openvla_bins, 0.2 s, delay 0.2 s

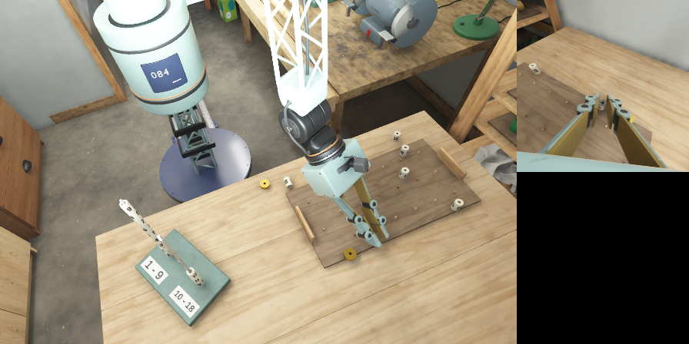R 283 150 776, 55 79 28, -72 61 -33, 17. Camera 805, -12 -57 -81

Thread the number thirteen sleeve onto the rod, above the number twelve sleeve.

107 114 103 130 131 136 0
